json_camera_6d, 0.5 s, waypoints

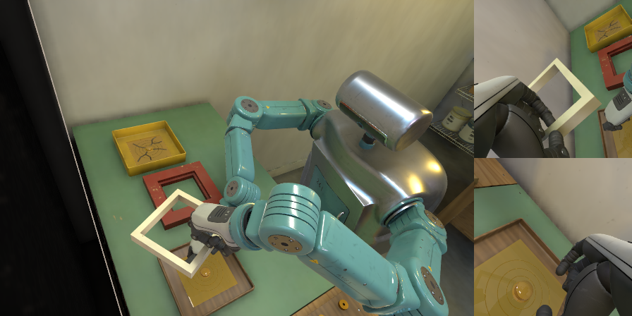R -90 270 771, -16 72 68, -77 34 -54, 29, tips 16 16 107, 16 77 108, 6 43 74. L -49 159 528, -17 72 68, 85 45 -26, 0, tips 18 -35 106, 18 -58 109, 6 -35 74. Base. Camera 782, 16 -72 -68
{"right": {"position": [-0.090, 0.270, 0.771], "rotation": [0.619, 0.609, -0.495, -0.768, 0.340, -0.542], "gripper": 0.029, "thumb": [0.016, 0.016, 0.107], "index": [0.016, 0.077, 0.108], "middle": [0.006, 0.043, 0.074]}, "left": {"position": [-0.049, 0.159, 0.528], "rotation": [0.496, -0.532, 0.686, 0.852, 0.452, -0.265], "gripper": 0.000, "thumb": [0.018, -0.035, 0.106], "index": [0.018, -0.058, 0.109], "middle": [0.006, -0.035, 0.074]}, "base": [0.000, 0.000, 0.000]}

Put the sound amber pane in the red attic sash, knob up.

{"right": {"position": [-0.082, 0.284, 0.762], "rotation": [0.647, 0.596, -0.475, -0.745, 0.361, -0.561], "gripper": 0.030, "thumb": [0.015, 0.016, 0.108], "index": [0.016, 0.078, 0.107], "middle": [0.006, 0.043, 0.074]}, "left": {"position": [-0.048, 0.158, 0.527], "rotation": [0.496, -0.532, 0.686, 0.852, 0.453, -0.264], "gripper": 0.000, "thumb": [0.020, -0.050, 0.097], "index": [0.022, -0.042, 0.098], "middle": [0.006, -0.035, 0.074]}, "base": [0.000, 0.000, 0.000]}
